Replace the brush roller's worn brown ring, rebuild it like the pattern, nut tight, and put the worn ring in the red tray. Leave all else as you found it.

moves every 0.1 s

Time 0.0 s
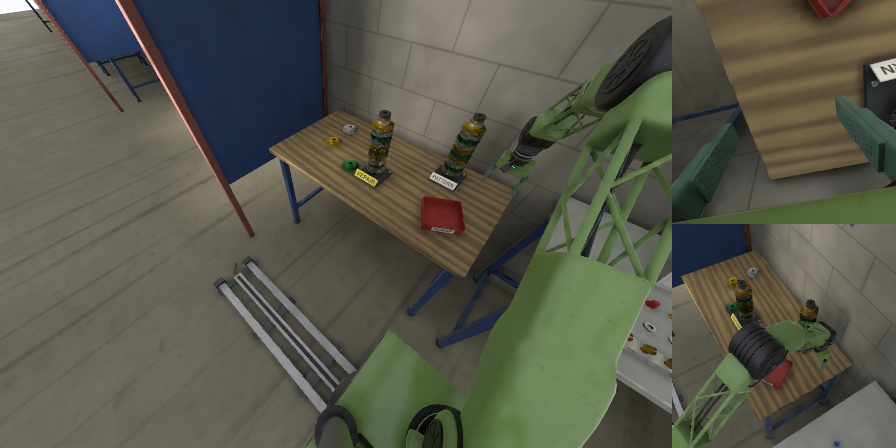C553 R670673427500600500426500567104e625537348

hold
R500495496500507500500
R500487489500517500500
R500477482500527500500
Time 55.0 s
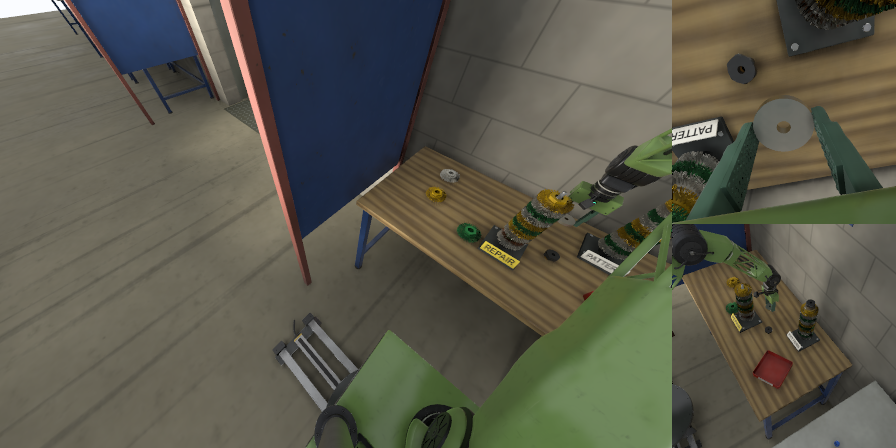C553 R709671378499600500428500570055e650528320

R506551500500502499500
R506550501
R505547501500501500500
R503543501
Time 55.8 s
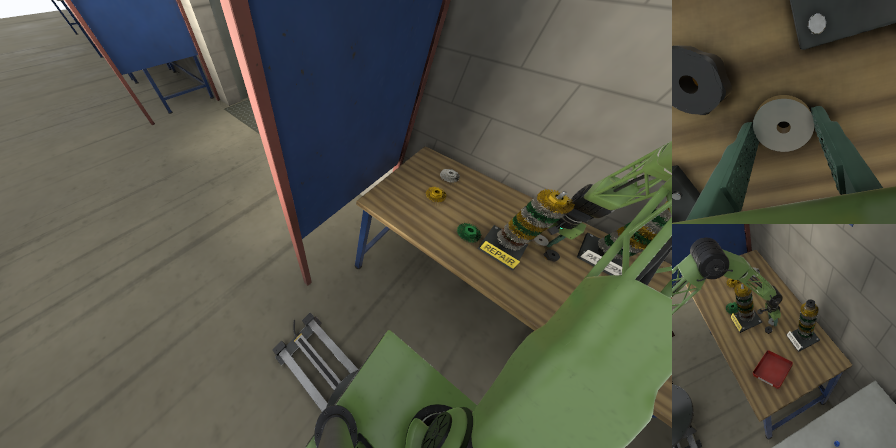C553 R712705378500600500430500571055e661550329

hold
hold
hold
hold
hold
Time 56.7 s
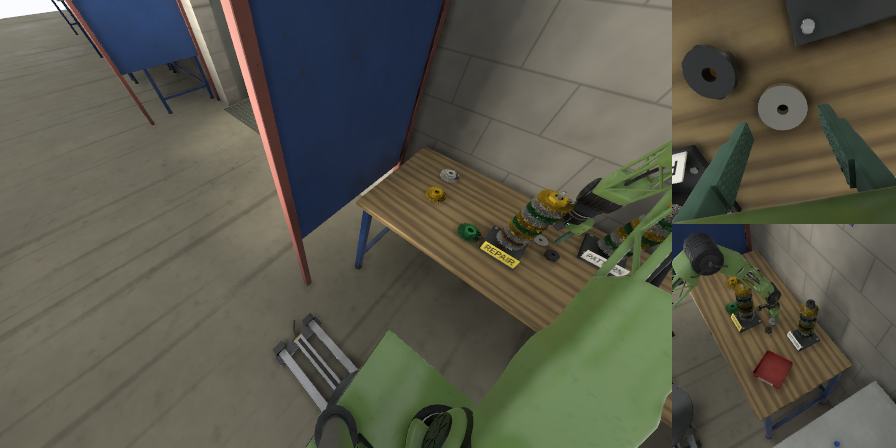C553 R712694379504600505431500572068e657540325

R503444503510501491500
R503443503511501491500
R503445504511501490500
R504443503511502489500
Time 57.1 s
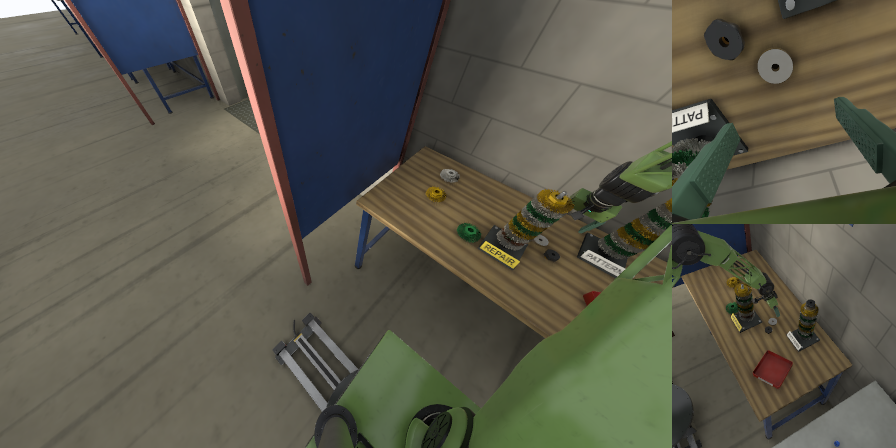C553 R714669381519596520432498573104e647521315

R504443504511502489500
R503443503512501489500
R499443502512501489500
R494444501511501489500
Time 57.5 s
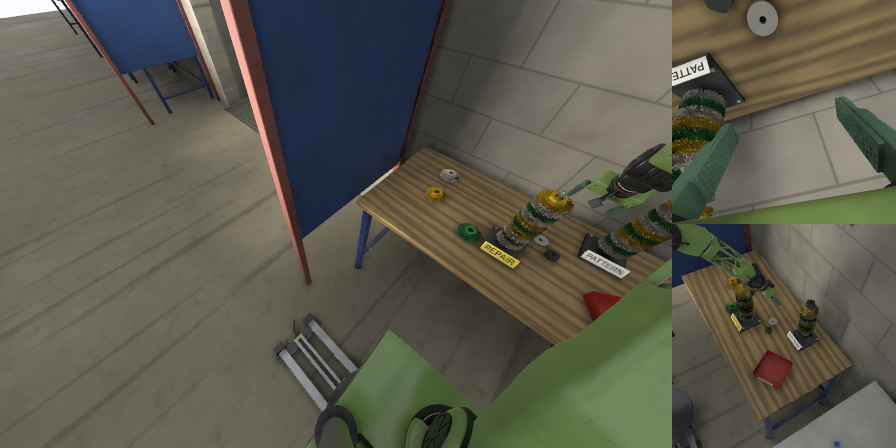C553 R714644382535587536433496574104e635505304

R484448498511501489500
R475453495510500489500
R465461491509500490500
R458472490507499491500
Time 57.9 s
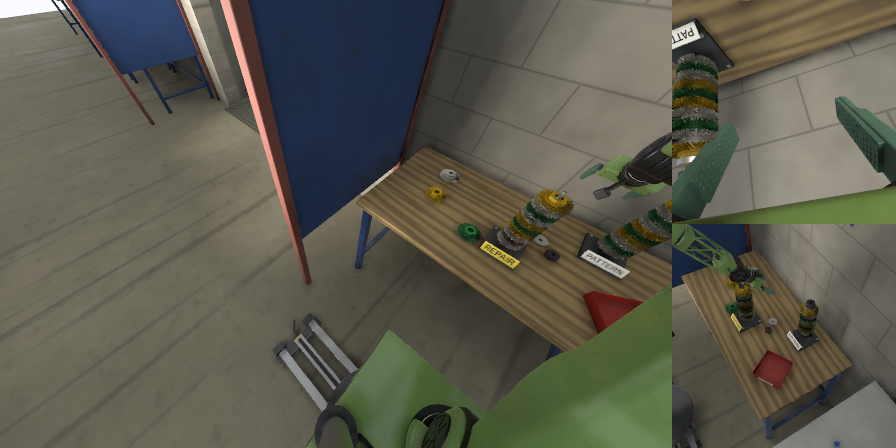C553 R704624380548574548433496574104e620492294

R452484488505498493500
R449492487503498495500
R448496487502498496500
R450498487502497496500
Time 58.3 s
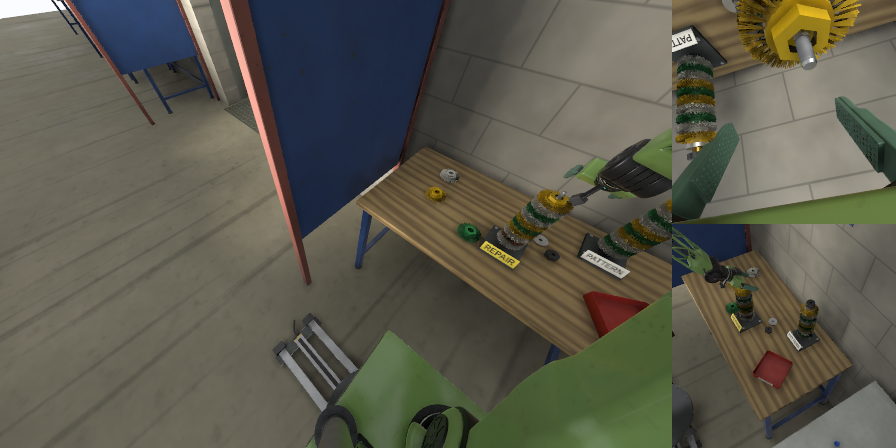C553 R682619374553566553430498572104e605484288

R460500489501497497500
R471500493501498498500
R485501496
hold
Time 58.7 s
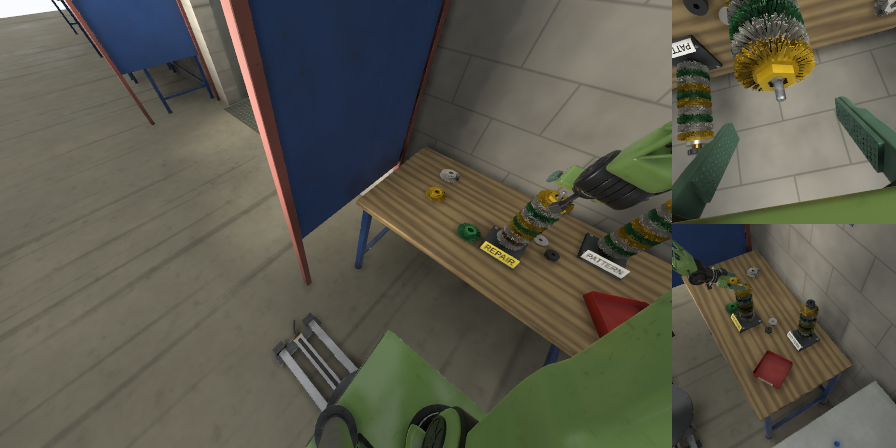C553 R669618371554563556428500570104e599481286

R501501500
hold
hold
hold
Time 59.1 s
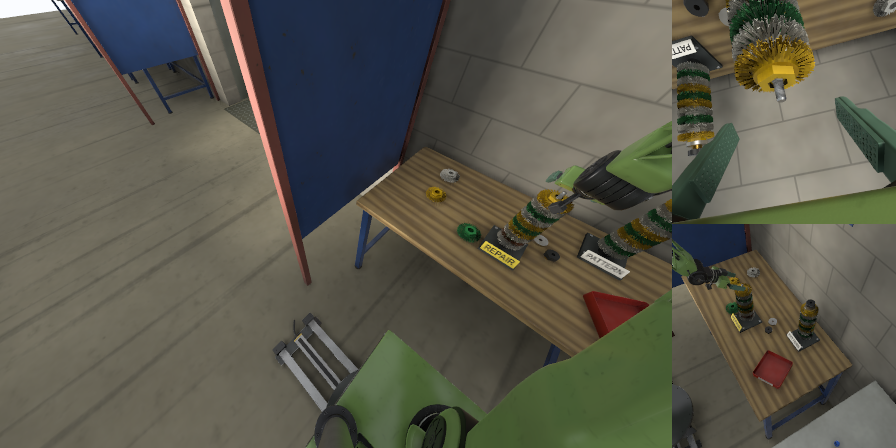C553 R669619371554563556428500570104e599481286

R499511499
R497524498
R497537498500501499500
R496543497
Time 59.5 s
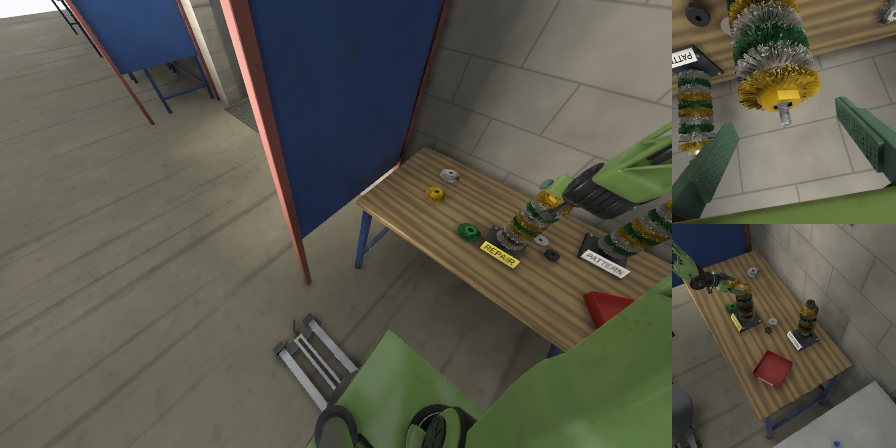C553 R668628370555563555429500570104e603485293

R496547496500501500500
R498546497
R503538503500501500500
R509531510
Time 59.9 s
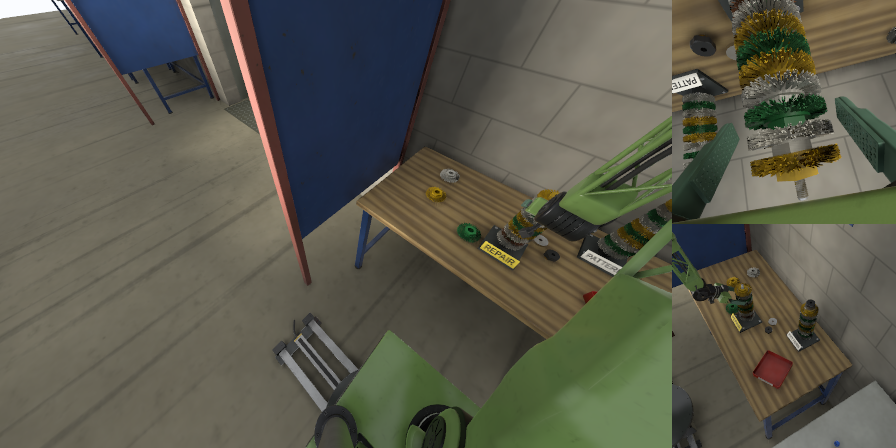C553 R668647369555563555430500571104e613496308

R512521512
R512512512
R507504507
hold
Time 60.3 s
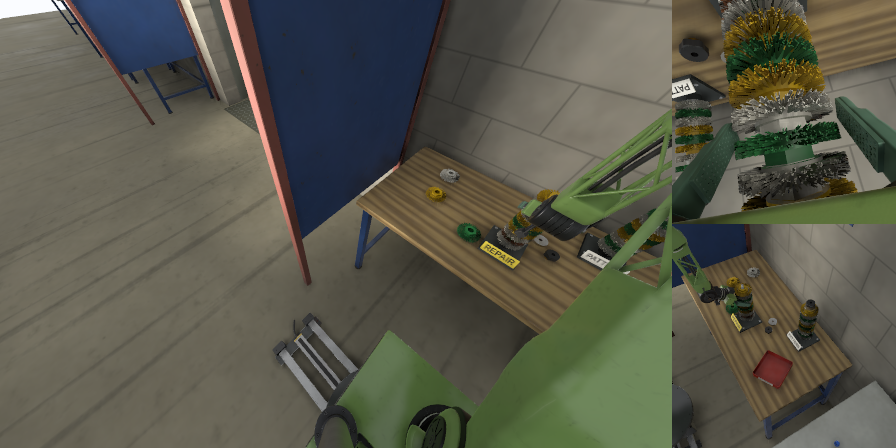C553 R672653374555563555430500571104e618502313

hold
R501500500500500500484
hold
R500500500
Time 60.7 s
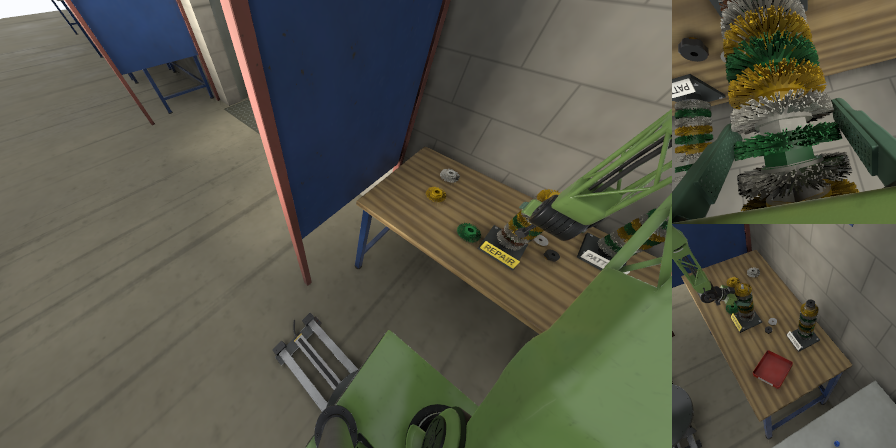C553 R672653374555563555430500571096e618502313

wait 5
R500499500
hold
hold
hold
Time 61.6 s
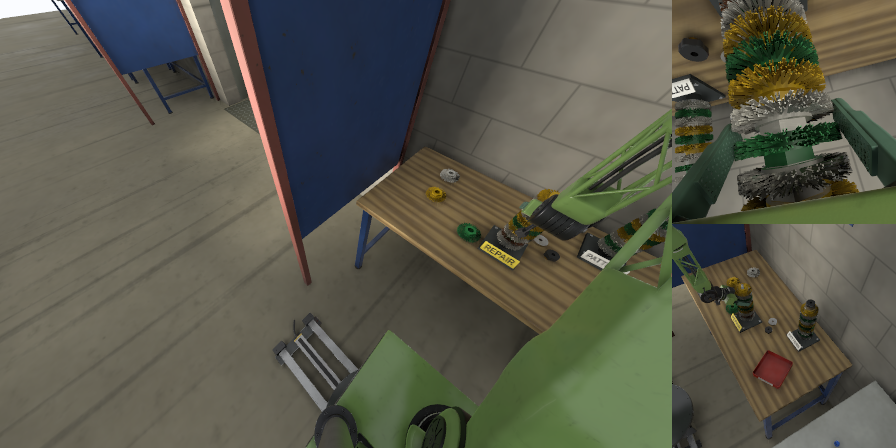C553 R672653374555563554430500571095e618502313

R499484500
R499468500
R499453499
R500448500
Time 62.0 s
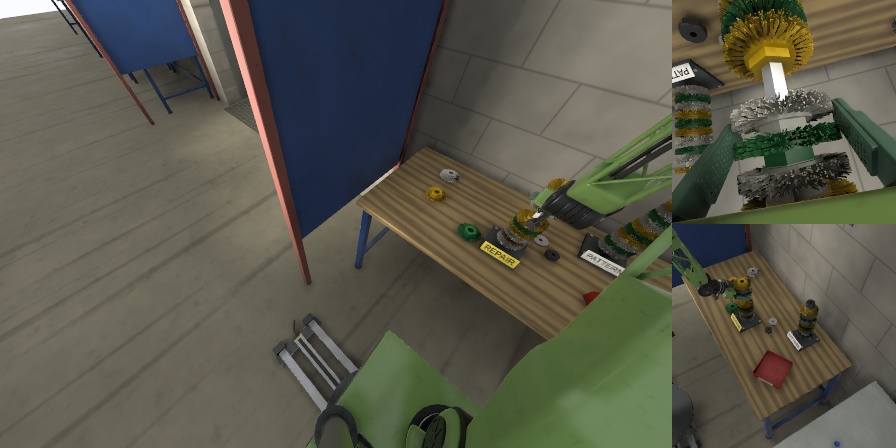C553 R672639374555563554430500571095e612494305

R499442499
R501443498
R507450489
R515461479
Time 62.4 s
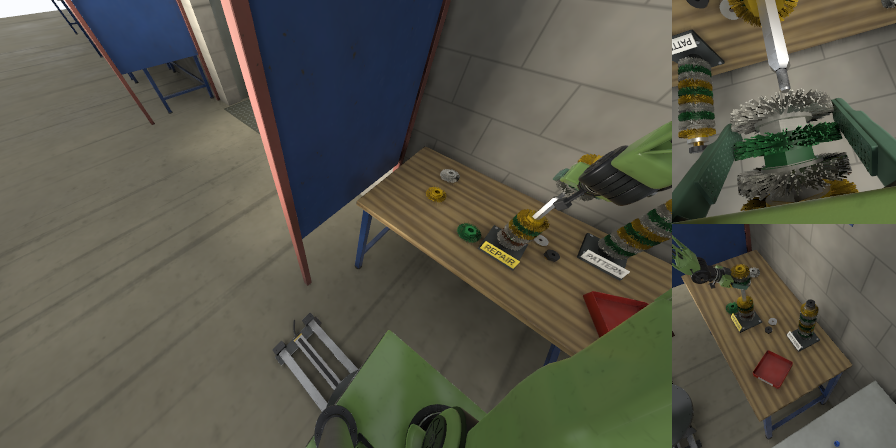C553 R674616371555563554430500571095e600481287

R523486469
R526510464
R524532468
R518544475
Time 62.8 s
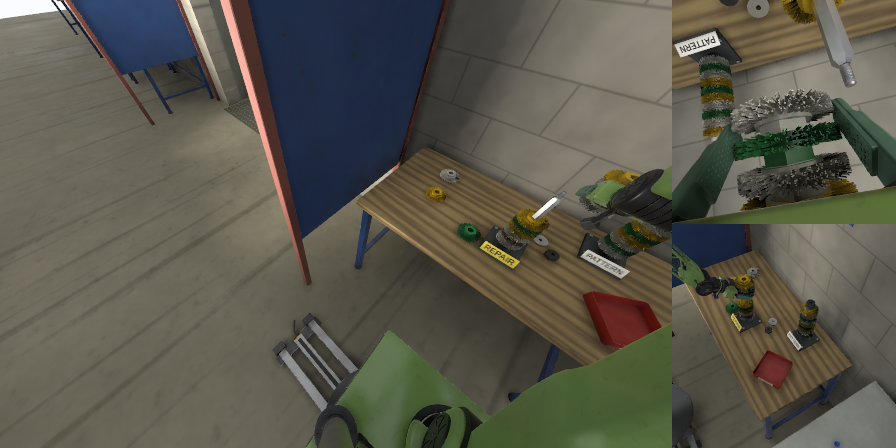C553 R684622357555563555430500571095e607481280

R513551481
R511553484
R509553487
R508554488
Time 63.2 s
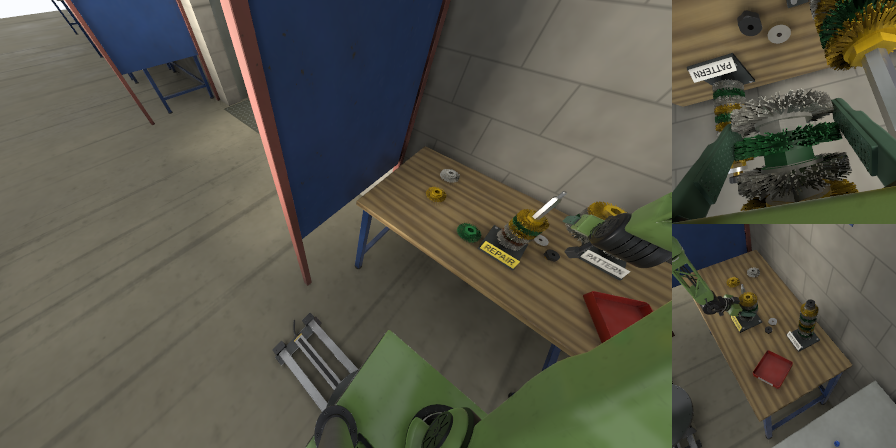C553 R689645350555563555430500571095e626493291

R508554489
R508555489
R508554488
R508554488
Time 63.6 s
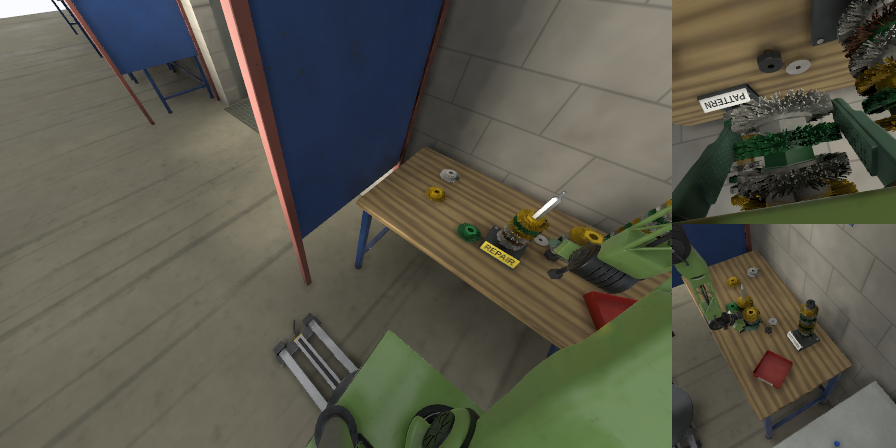C553 R692669345555563555430500571095e646512302

R508554488
R507553489
R505548491
R504542494
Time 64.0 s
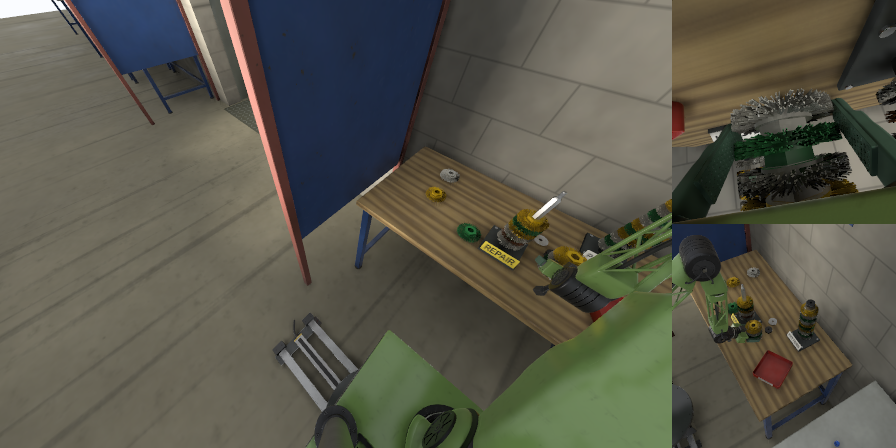C553 R695692341555563555430500571095e664534310

R502534496
R500525498
R500514500
R500504500500500500510
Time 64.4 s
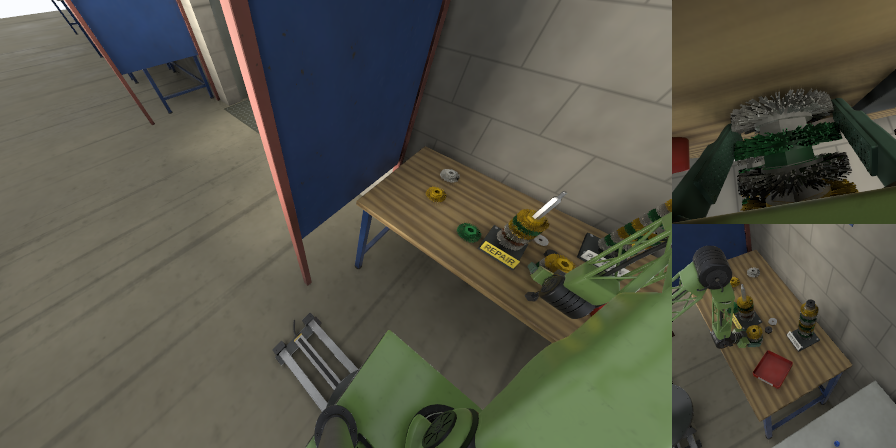C553 R696701340555563554430500571095e672546314

hold
hold
hold
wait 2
R492493492
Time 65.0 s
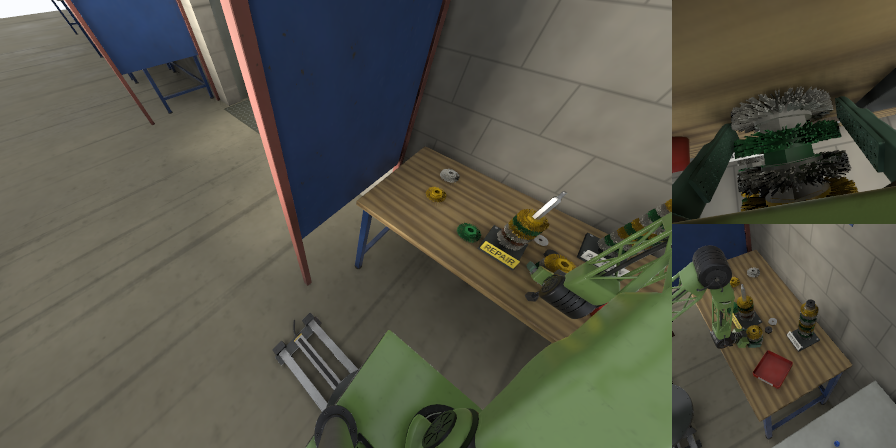C553 R695701340555563555430500571104e672546314

R483484484
R481469481
R485457485
R489449489
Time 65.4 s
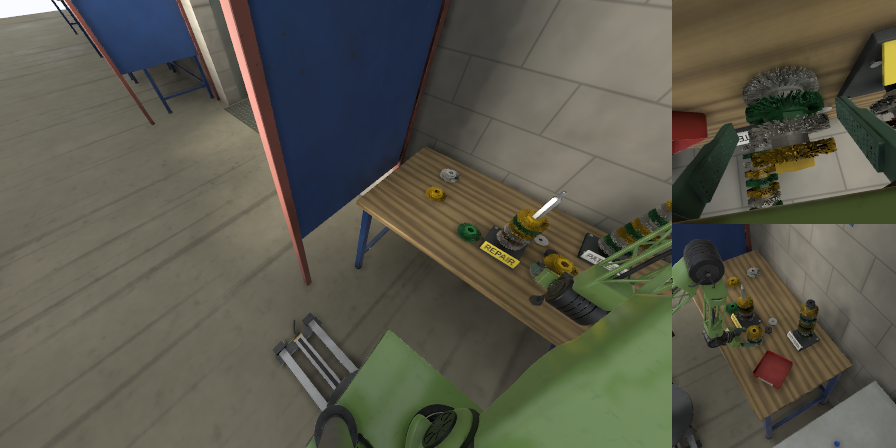C553 R688688333555563555430500571104e666534308

R493446494
R495446498
R493446501
R488450509
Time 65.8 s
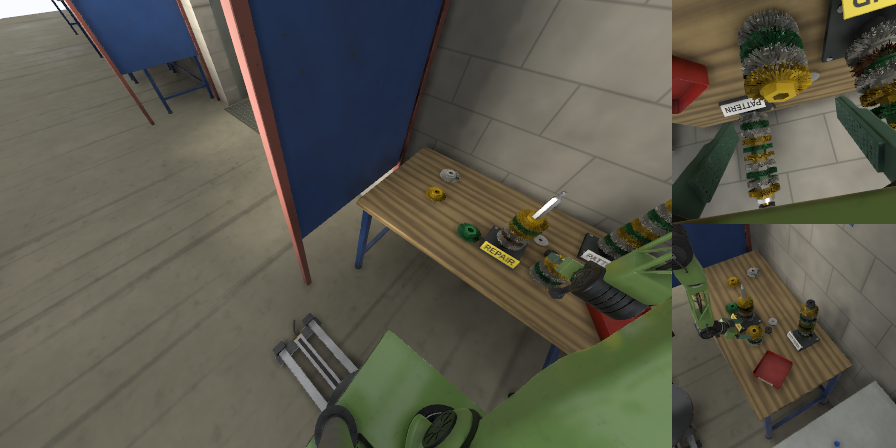C553 R685665332555563555430500571104e648509296

R483454519
R477466530
R473479538
R471493544
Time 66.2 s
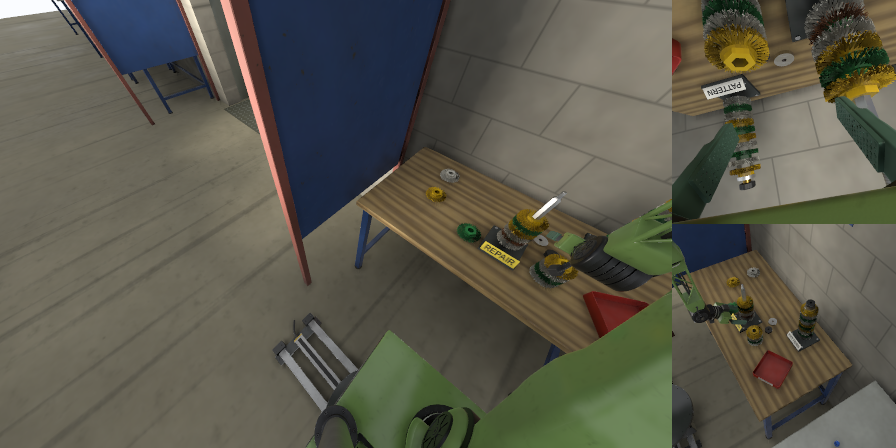C553 R676650344555563554430500571104e627496296

R471502545
R475515544
R480527539
R491540528500500500500
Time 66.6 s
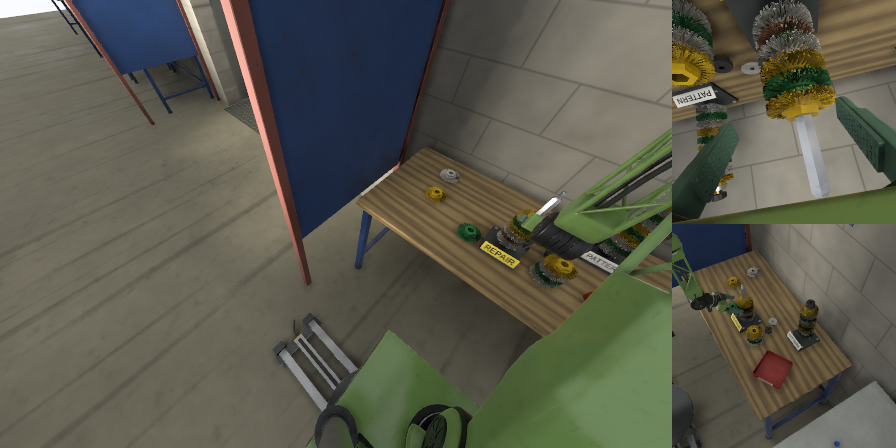C553 R665655363555563554430500571104e619501312

R501547518
R510545514
R514536515
R516524515
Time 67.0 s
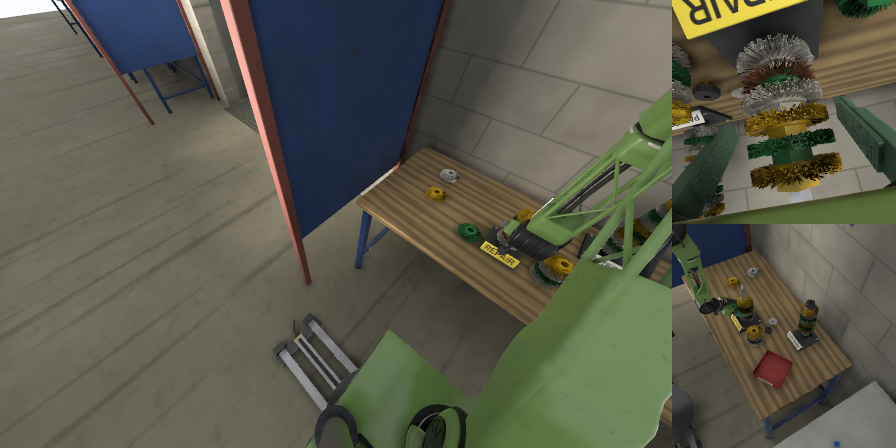C553 R668674370556563554430500572104e628519328

R515514514
R509506508
R503502503
hold
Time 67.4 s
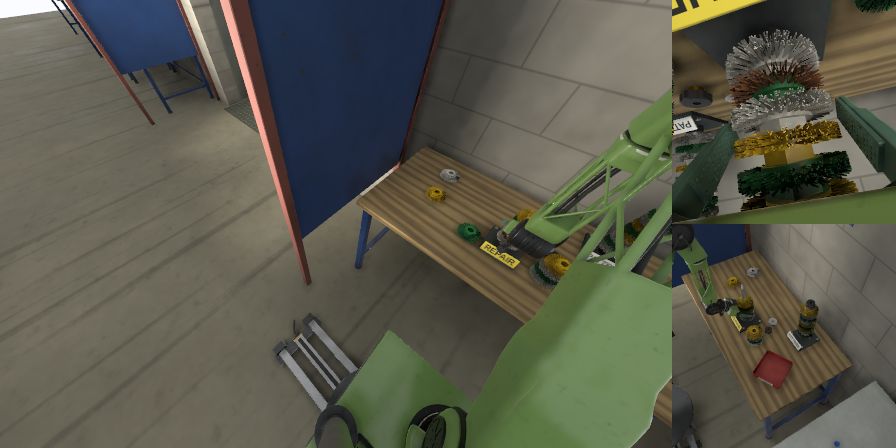C553 R672678374555563554430500571104e631523331

R500500500500500500484
hold
hold
R500500500
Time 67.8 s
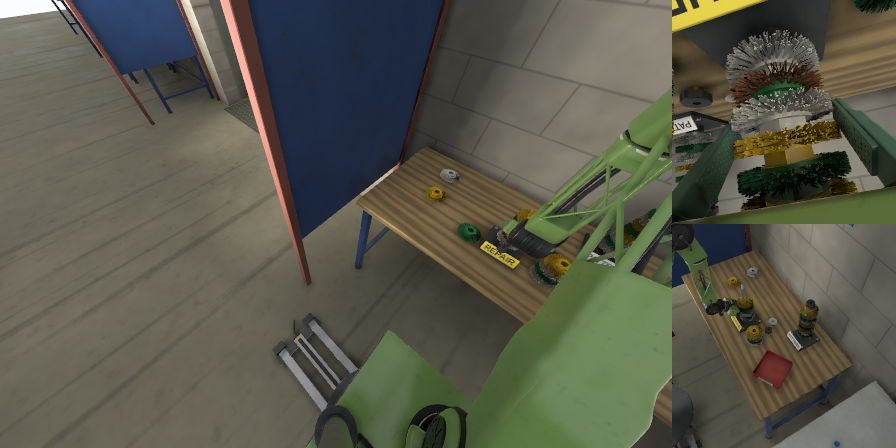C553 R672678374555563554430500571096e631523331

hold
hold
R500485500
R500469500
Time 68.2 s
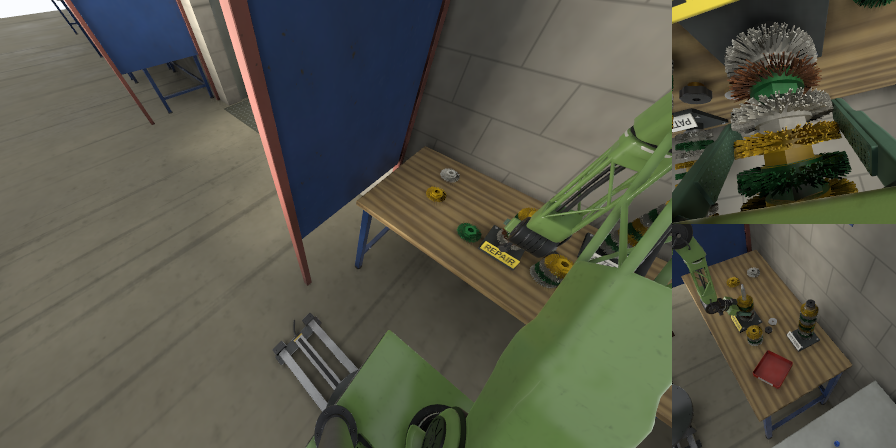C553 R672674374555563554430500571095e630521329

R500454499
R500448500
R499443500
R500443500
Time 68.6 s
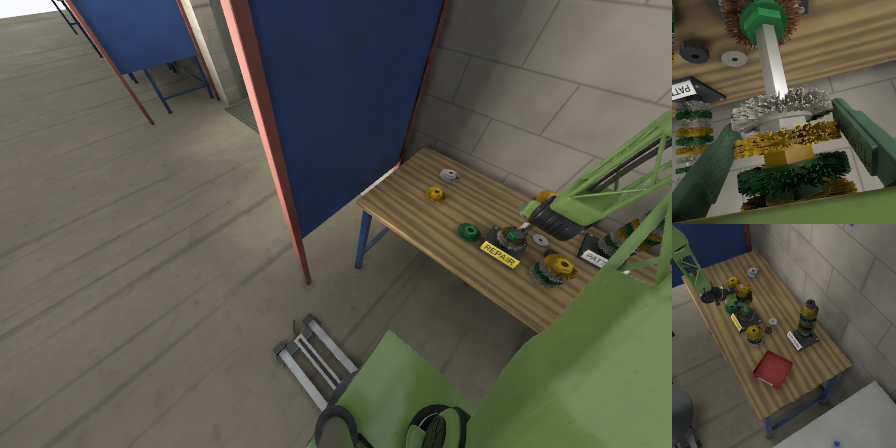C553 R672651374555563554430500571095e619503314

R500445500
R500443500
R500444500
R499445502
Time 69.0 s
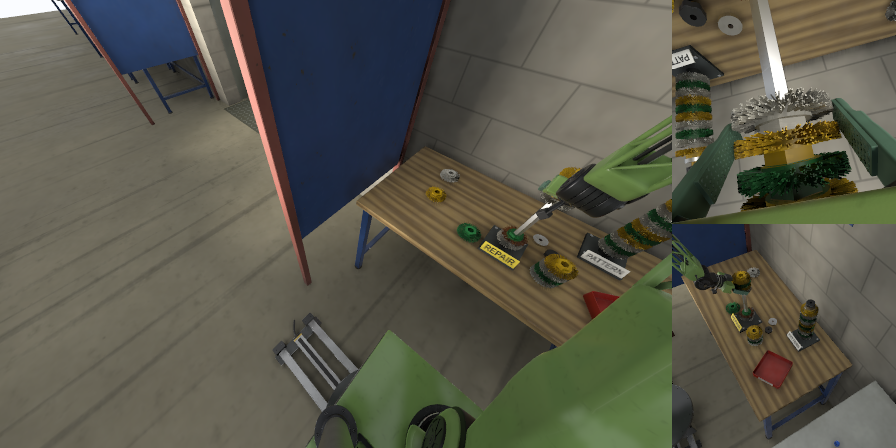C553 R672627374555563554430500571095e606487297

R496448509
R491457520
R485477534
R481498545
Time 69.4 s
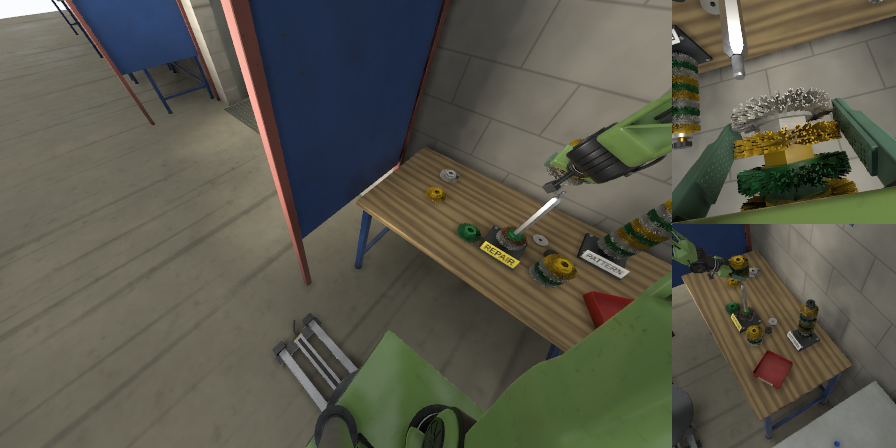C553 R668613385555563554430500572095e595481289

R484519547
R489531541
R495540535
R498546531
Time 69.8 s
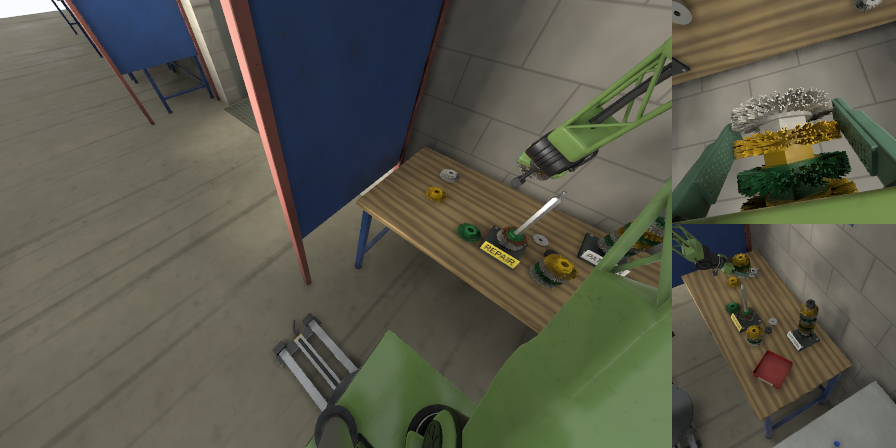C553 R664627402555563554430500572095e597490307

R500549527
R501549524
R502550522
R502550522
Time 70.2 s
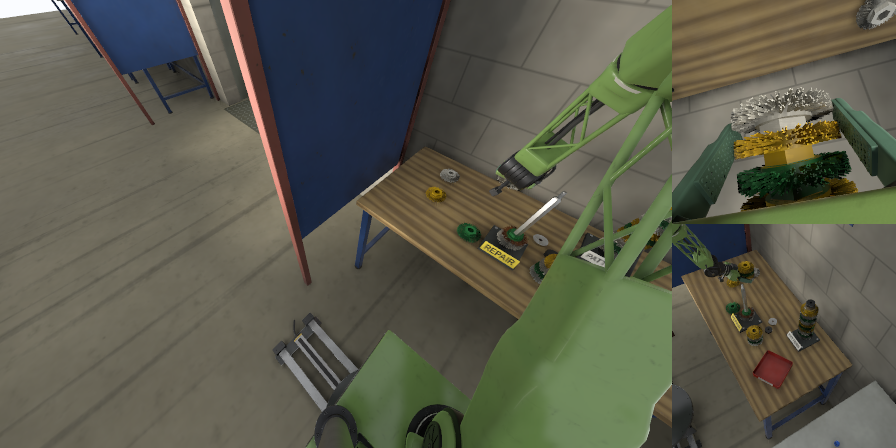C553 R664649413555563554430500572095e604505327

R502550523
R502549522
R502549522
R502550522
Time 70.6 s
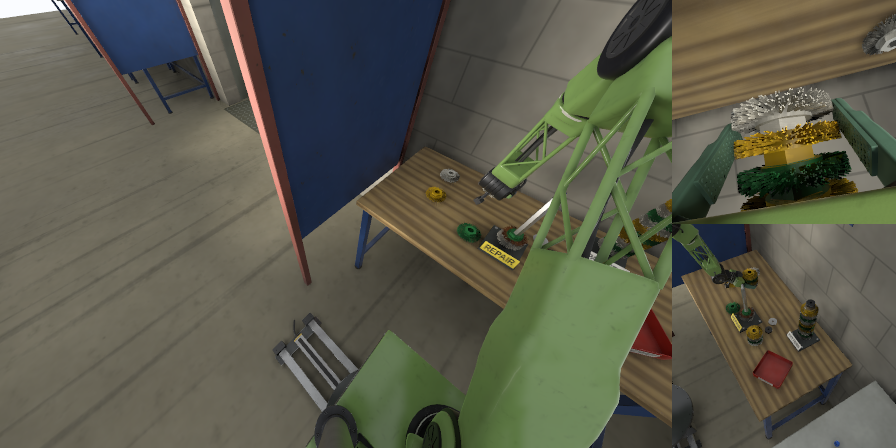C553 R665671423555563554430500571095e610523344

R502550522
R502549521
R502545517
R501540512
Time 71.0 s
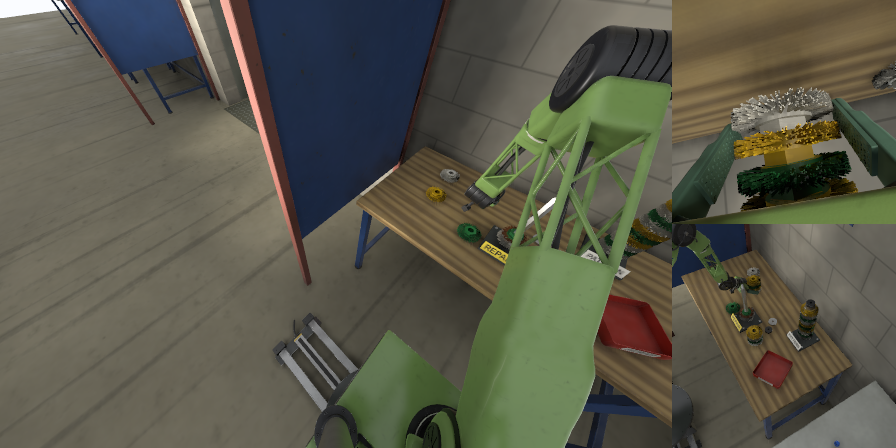C553 R666692431555563554430500572095e614542357

R500532506
R500524502
R500513500
R500504500500500500510
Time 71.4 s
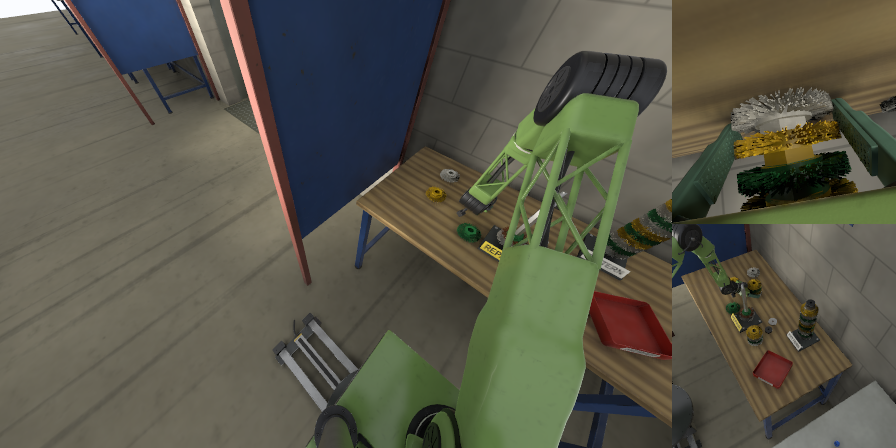C553 R666701432555563554430500571096e616552363

hold
hold
hold
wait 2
R491494491
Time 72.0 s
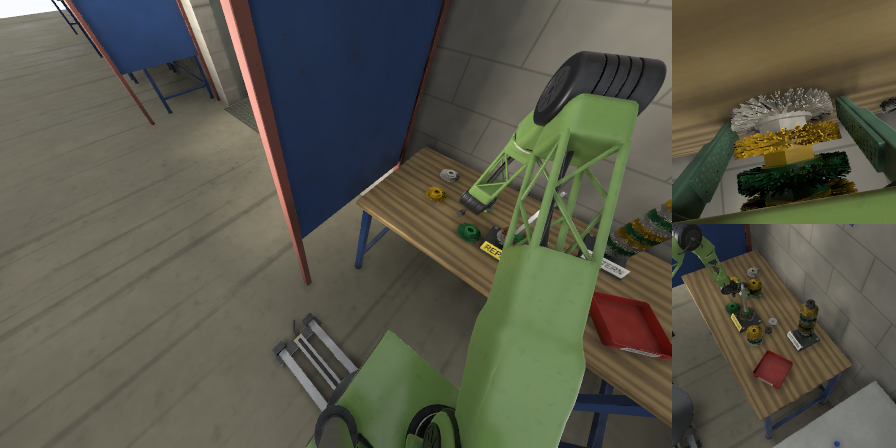C553 R666701432555563554430500571104e616552363

R482486480
R479477470
R481473464
R484469460
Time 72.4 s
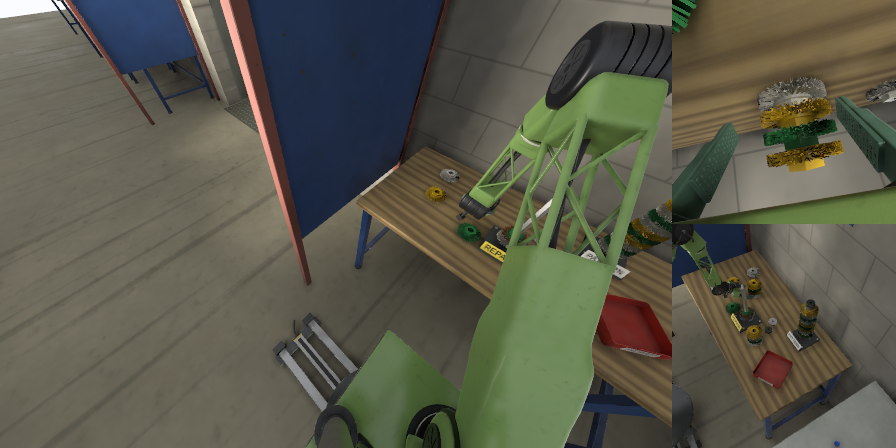C553 R657690418555563554430500571104e611541358

R486467458500500500460
R489467458500500500460
R490467458500501500460
R492468457499501500460
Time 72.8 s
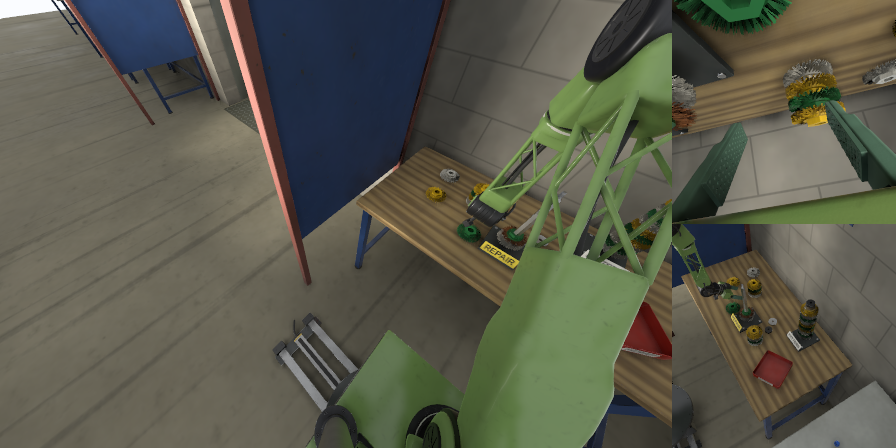C553 R652676400556563554430500572076e608525346

R497470455499500500471
R506475454
R516482454
R527491459
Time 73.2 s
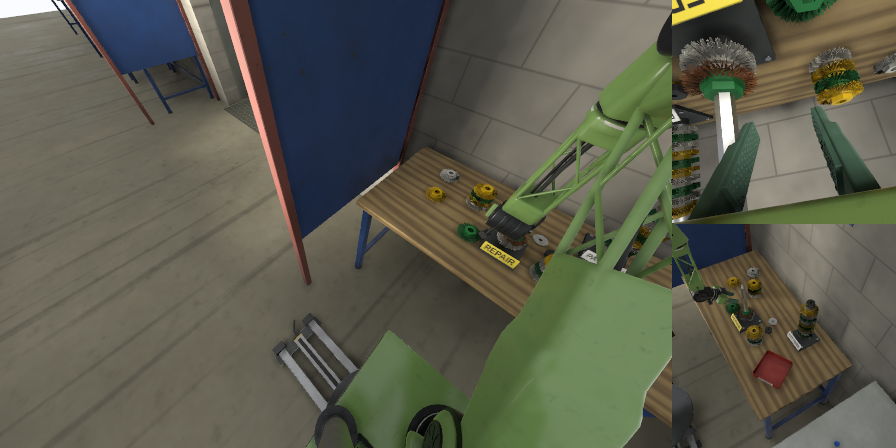C553 R656666380556563554430500571054e611513332

R535499466
R533506476
R526507485
R514504493
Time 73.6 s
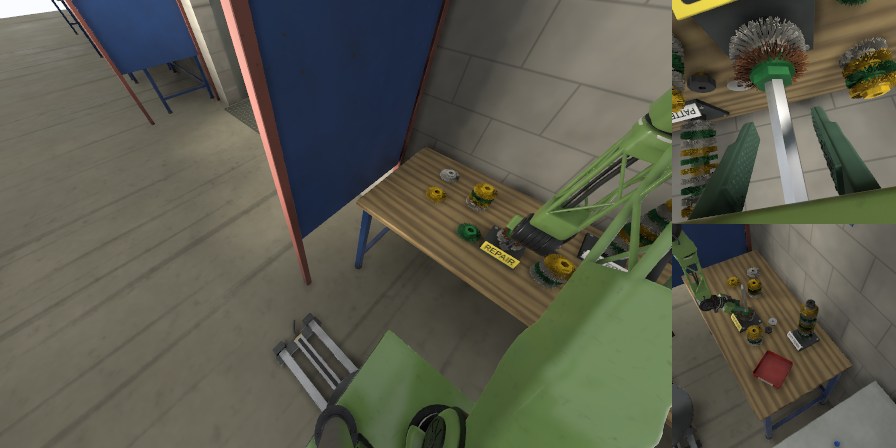C553 R669668371555563554430500571054e624513325

hold
hold
R503508504
R507517508
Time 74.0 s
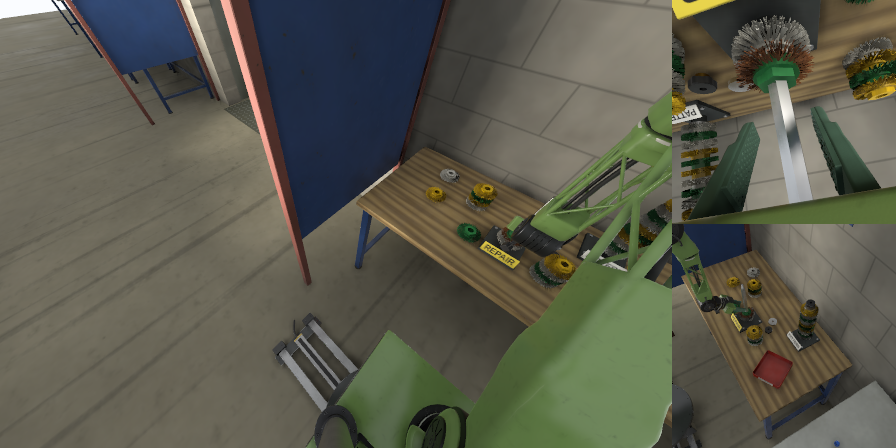C553 R670671372556563554430500572054e626515325

R510524510
R510525510
R509523509
R506517506
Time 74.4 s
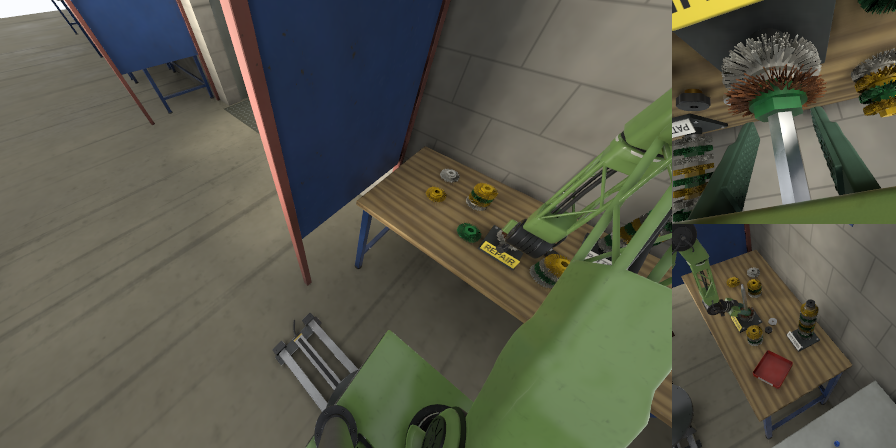C553 R674681375556563554430500572054e632525332

R503508502
R501503501
R500500500
R500499500500500500480
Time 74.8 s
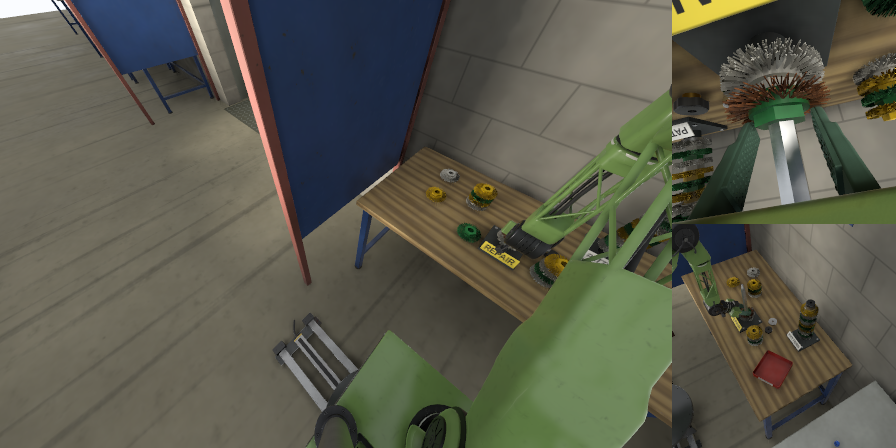C553 R674682376556563554430500572054e633527333

hold
R500500500
hold
hold
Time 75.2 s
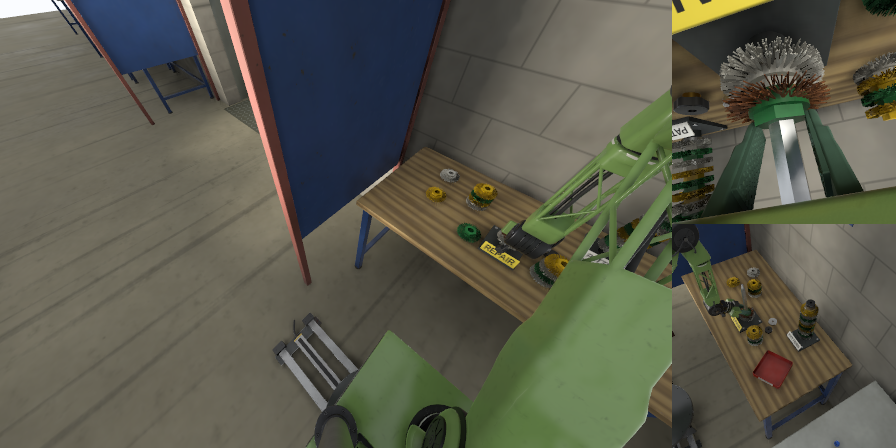C553 R674682376556563554430500572041e633527333

hold
R500500500500500500504
hold
hold
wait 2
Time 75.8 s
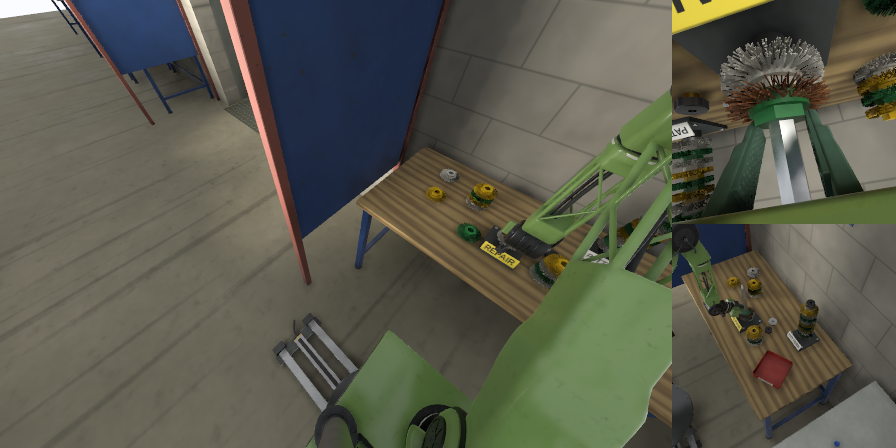C553 R674682376556563554430500572041e633527333

R500486500
R500470500
R499455500
R500449500
